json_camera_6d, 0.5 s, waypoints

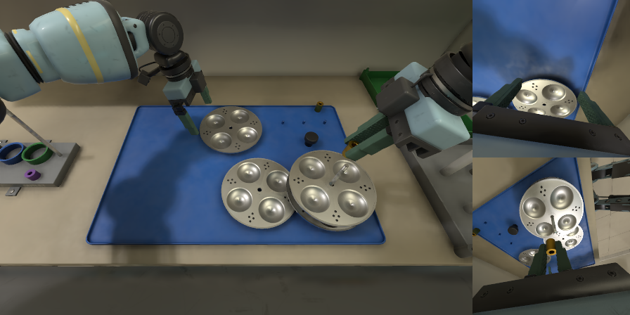R 195 -18 339, -35 45 82, -23 81 -55, 18. L -95 -116 556, 25 59 77, 21 -81 55, 110. Base. Head 0 56. Camera 442, 0 -56 -83
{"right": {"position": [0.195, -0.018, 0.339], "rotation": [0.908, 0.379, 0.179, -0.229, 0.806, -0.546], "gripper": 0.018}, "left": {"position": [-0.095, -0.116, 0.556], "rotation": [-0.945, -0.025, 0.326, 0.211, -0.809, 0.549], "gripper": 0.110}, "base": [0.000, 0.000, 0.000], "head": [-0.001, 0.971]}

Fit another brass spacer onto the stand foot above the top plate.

{"right": {"position": [0.194, -0.005, 0.335], "rotation": [0.918, 0.340, 0.203, -0.179, 0.813, -0.553], "gripper": 0.010}, "left": {"position": [-0.095, -0.117, 0.556], "rotation": [-0.946, -0.024, 0.324, 0.208, -0.809, 0.550], "gripper": 0.110}, "base": [-0.001, 0.000, 0.000], "head": [-0.001, 0.971]}
